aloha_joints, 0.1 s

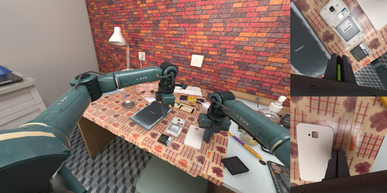R joints 79 -8 -78 39 -108 89 21, 580 36 13, 3 1 -100, 41 -91 0, 1. L joints 88 43 -82 85 -92 96 -8, 526 237 96, 1 -1 -100, -77 -64 0, 11. Torso joints 253. Base. Head 35 30. Camera 103 52 455, 71 49 -51, 57 -82 0
[1.534, 0.743, -1.431, 1.488, -1.607, 1.675, -0.135, 0.10, 1.387, -0.140, -1.362, 0.673, -1.881, 1.545, 0.367, 0.01, 0.253, 0.000, 0.000, 0.000, 0.611, 0.532]

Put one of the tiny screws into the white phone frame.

[1.510, 0.694, -1.442, 1.469, -1.625, 1.649, -0.106, 0.00, 1.398, -0.063, -1.325, 0.823, -1.861, 1.522, 0.371, 0.00, 0.252, 0.000, 0.000, 0.000, 0.610, 0.532]
